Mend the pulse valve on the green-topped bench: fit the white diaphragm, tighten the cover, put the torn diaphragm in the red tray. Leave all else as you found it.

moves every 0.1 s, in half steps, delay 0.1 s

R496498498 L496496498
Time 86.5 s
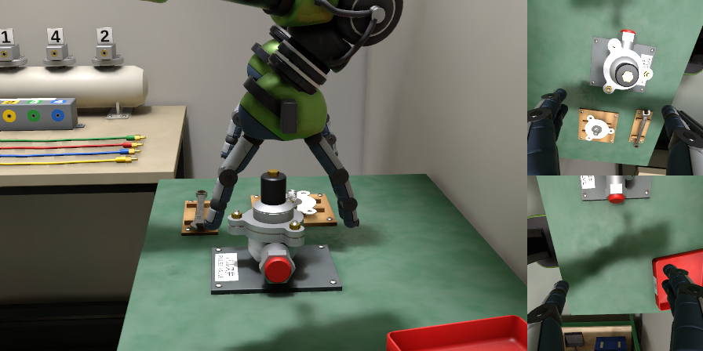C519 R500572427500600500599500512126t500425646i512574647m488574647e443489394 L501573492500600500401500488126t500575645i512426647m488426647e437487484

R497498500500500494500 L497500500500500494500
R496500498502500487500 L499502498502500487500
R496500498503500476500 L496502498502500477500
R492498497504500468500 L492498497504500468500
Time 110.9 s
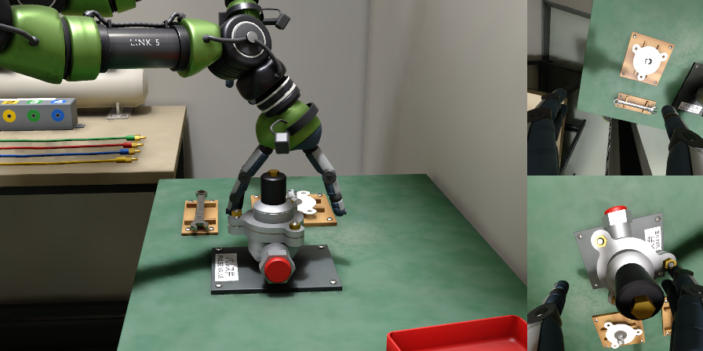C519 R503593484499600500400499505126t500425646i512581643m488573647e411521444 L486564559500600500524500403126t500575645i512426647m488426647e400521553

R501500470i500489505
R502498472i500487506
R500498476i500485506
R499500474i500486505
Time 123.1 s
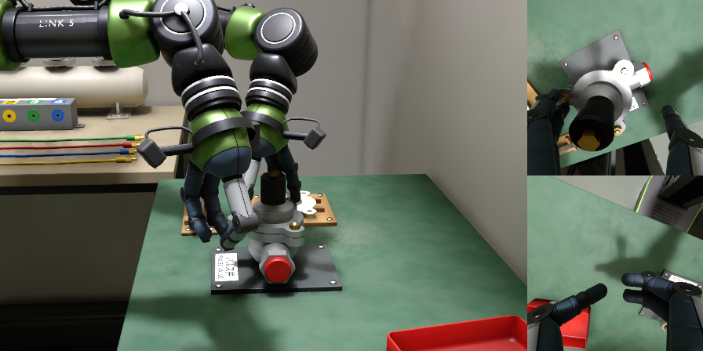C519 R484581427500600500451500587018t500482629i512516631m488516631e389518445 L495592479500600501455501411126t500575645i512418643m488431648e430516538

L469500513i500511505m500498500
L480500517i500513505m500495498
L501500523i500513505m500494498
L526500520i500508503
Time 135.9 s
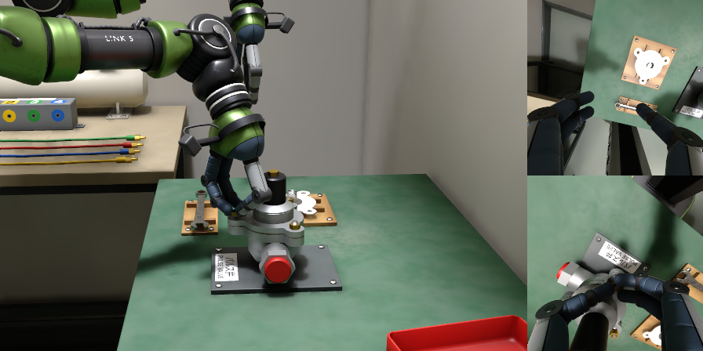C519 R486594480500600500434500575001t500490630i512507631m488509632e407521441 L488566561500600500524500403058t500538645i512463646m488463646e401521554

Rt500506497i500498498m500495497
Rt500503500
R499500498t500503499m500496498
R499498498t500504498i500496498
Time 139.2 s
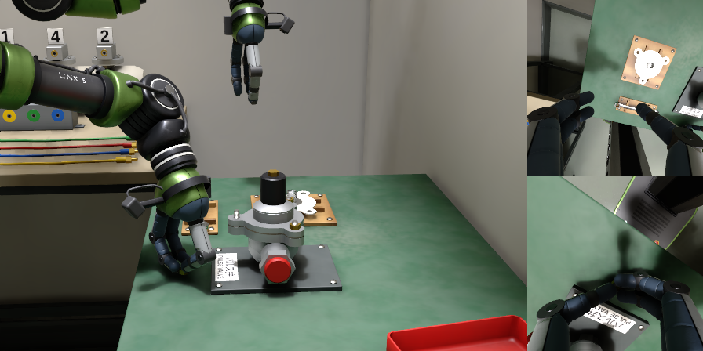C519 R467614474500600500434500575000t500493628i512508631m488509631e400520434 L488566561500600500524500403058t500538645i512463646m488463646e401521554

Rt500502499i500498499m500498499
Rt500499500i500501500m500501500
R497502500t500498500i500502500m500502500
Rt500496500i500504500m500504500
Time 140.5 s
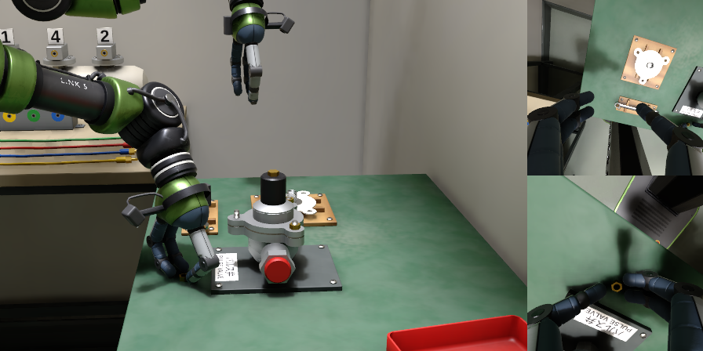C519 R467616474500600500434500575020t500481629i512518631m488518630e401520434 L488566561500600500524500403058t500538645i512463646m488463646e401521554

R499466498
R500452503i500499500
R502438511t500501500m500499500
R504426523
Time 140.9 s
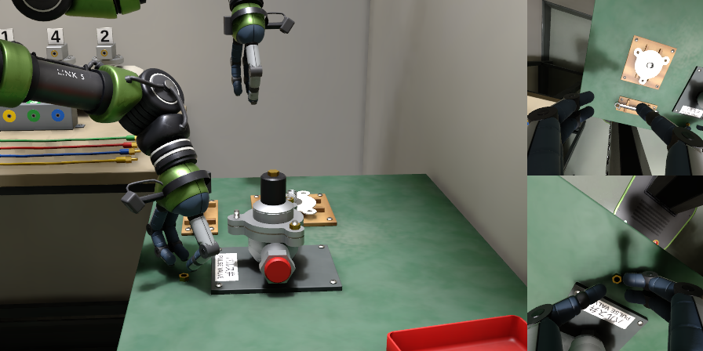C519 R468609475500600500434500575020t500481629i512517631m488518630e399520432 L488566561500600500524500403058t500538645i512463646m488463646e401521554

R509402540
R515380553500498500500
R534372563500492500500
R555380566500484500500
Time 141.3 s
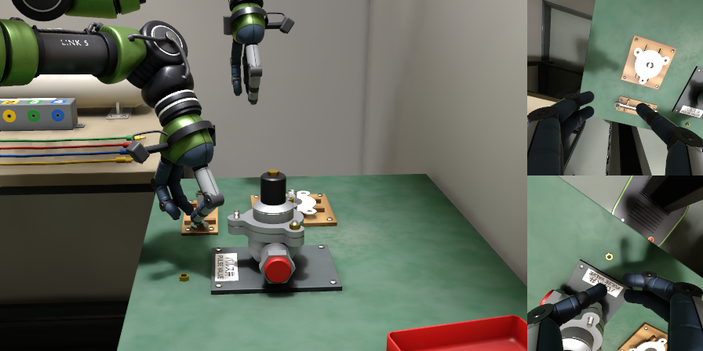C519 R470590483500600500433500574019t500482629i512517631m488517630e401520433 L488566561500600500524500403058t500538645i512463646m488463646e401521554

R587404567500472500500
R612432559500462500500
R629478542500464500500
R630516522500472500500
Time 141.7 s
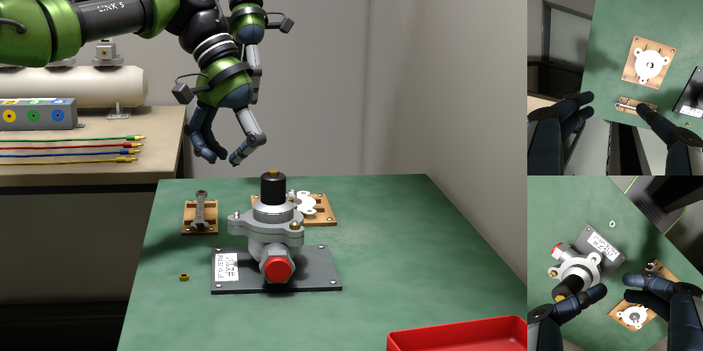C519 R487578493500600500420500560019t500482629i512517631m488517630e411521444 L488566561500600500524500403058t500538645i512463646m488463646e401521554

R603540503
R569546493
R542548490
R528546489
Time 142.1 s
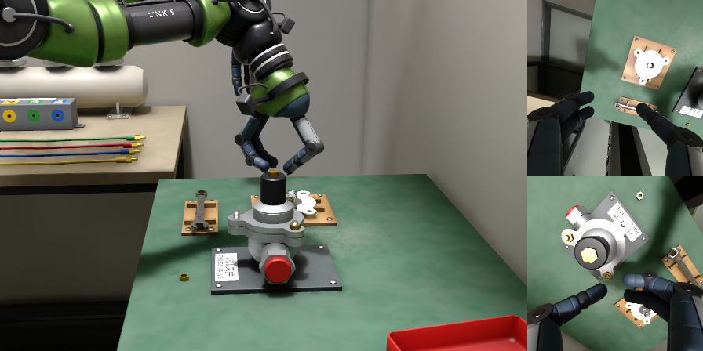C519 R502585494499600500417499555019t500482629i512517631m488517630e420521451 L488566561500600500524500403058t500538645i512463646m488463646e401521554

R518540493
R507532496
R502526499
R499524498
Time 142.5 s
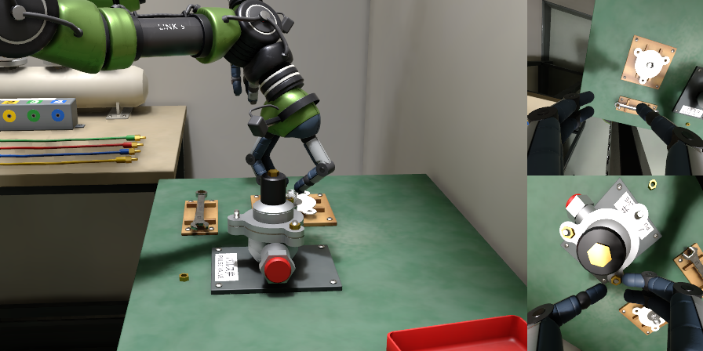C519 R505591493500600500417500555019t500482629i512517631m488517630e422520452 L488566561500600500524500403058t500538645i512463646m488463646e401521554

R499518498
R497514500
R497508500
hold
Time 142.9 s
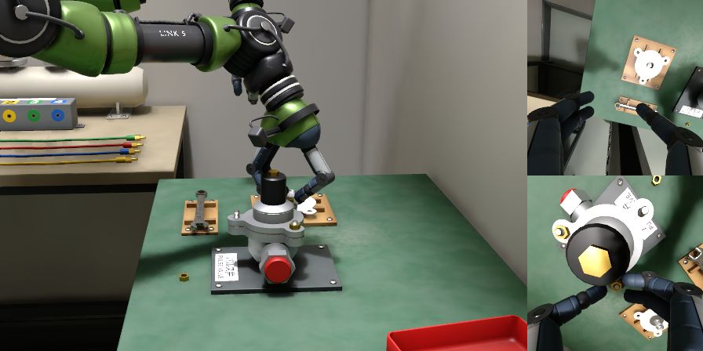C519 R505594493500600500417500555019t500482629i512517631m488517630e422520452 L488566561500600500524500403058t500538645i512463646m488463646e401521554

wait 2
R499498498
Rt500504500i500496500m500496500
Ri500495500m500495500
Rt500505500i500495500
Rt500505500i500495500m500495500
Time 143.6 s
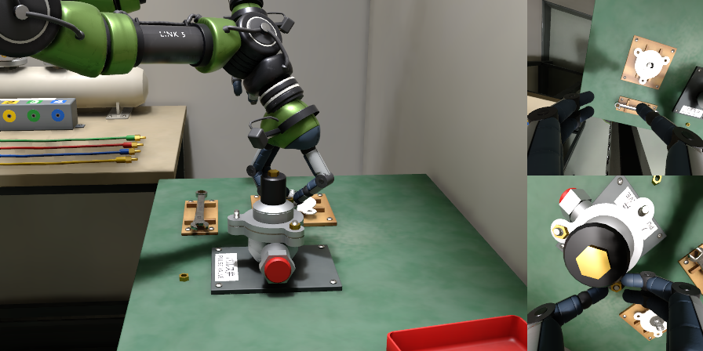C519 R505594493500600500417500555012t500485629i512514631m488514630e422520452 L488566561500600500524500403058t500538645i512463646m488463646e401521554

Rt500505500i500495500m500495500
Rt500505500i500495500m500495500
Rt500505500i500495500m500495500
Rt500499500i500495500m500495500
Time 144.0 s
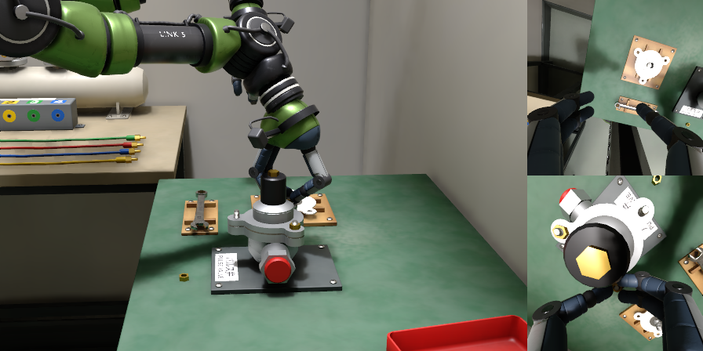C519 R505594493500600500417500555002t500490629i512508631m488510631e422520452 L488566561500600500524500403058t500538645i512463646m488463646e401521554

R499500498t500501500i500499500m500497500
Rt500504497i500497497m500497497
Rt500509495i500495496m500495496
Rt500510493i500493495m500493495
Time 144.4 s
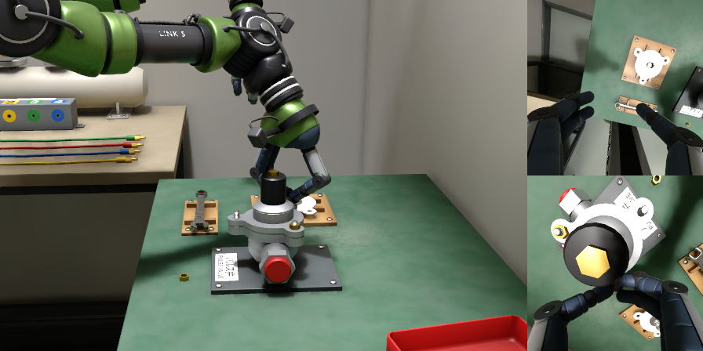C519 R505594493500600500417500555000t500491629i512507631m488508631e422520452 L488566561500600500524500403058t500538645i512463646m488463646e401521554

Rt500506496i500494496m500494496
Rt500507496i500493496m500493496
R499498498
Rt500508495i500492495m500492495
R499498498
R499496498
hold
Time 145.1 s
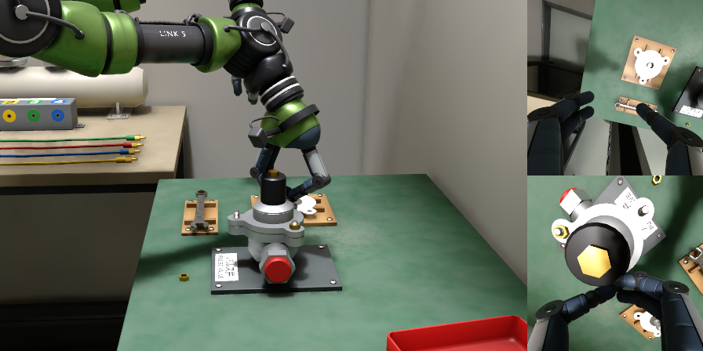C519 R505594493500600500417500555000t500492628i512507631m488509631e422520452 L488566561500600500524500403058t500538645i512463646m488463646e401521554

R499496498
R499494498
R499492498
R499490498
